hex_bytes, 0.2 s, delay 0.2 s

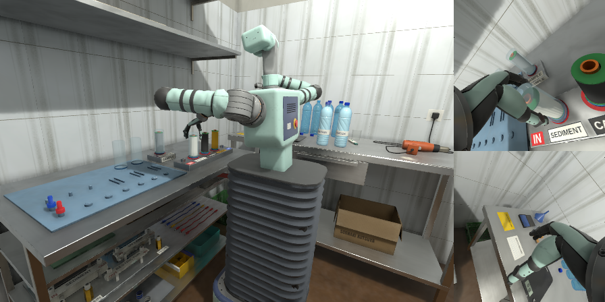R 246 80 1522, 0 100 1, 2 -1 100, 81, tips 13 -10 103, 18 89 104, 3 90 105. L -174 243 1167, 0 100 1, 97 0 -24, 66, tips 13 0 105, 20 -78 105, 6 -78 105. Base. Camera 393, 1 26 97, 100 -3 0

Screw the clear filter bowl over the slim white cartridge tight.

8037FC7FE8008008000008008008008008008008008008007FC7FE8008008008002E2800800800800800800800800800800800800
